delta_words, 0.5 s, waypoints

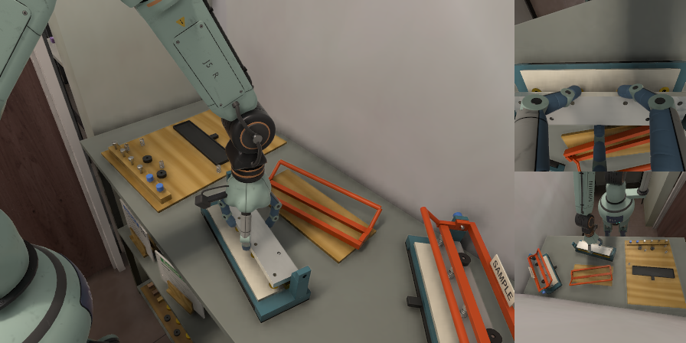R -5 544 482, 1 100 0, 6 0 100, 67, tips 0 -40 146, 34 18 146, -41 22 147. Base. Camera 614, 2 63 78, 100 -3 0

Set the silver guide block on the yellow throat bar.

R down 15 tipaway 0 close 15t500512497i482497495m522487494 B500500500
